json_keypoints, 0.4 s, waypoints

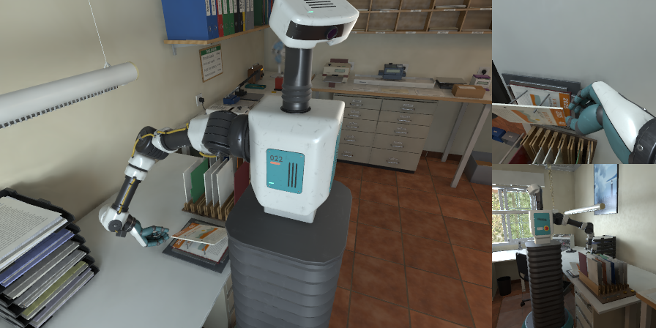R -15 -507 74, -73 64 -24, 26 -6 -96, 14, tips 15 32 124, 21 61 125, 4 61 125, -12 61 121, -28 63 109. Base. Camera 586 126 864, -79 -35 -51, -38 92 -4
{"arm": {"points": [72.7, -582.9, 103.0, -19.7, -505.6, 90.3, -10.8, -507.7, 57.7], "thumb": [15.0, 32.5, 123.9], "index": [20.7, 61.1, 125.4], "middle": [4.4, 61.4, 125.3], "ring": [-12.0, 61.5, 121.2], "little": [-27.6, 63.0, 109.2]}, "base": [0.0, 0.0, 0.000]}

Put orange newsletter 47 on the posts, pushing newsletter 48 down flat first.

{"arm": {"points": [162.2, -502.0, 127.7, 50.8, -462.9, 100.6, 65.2, -456.9, 70.8], "thumb": [15.0, 32.6, 123.9], "index": [20.7, 60.9, 125.4], "middle": [4.2, 61.3, 125.3], "ring": [-11.6, 60.8, 121.8], "little": [-27.2, 63.2, 109.6]}, "base": [0.5, 0.1, 0.001]}
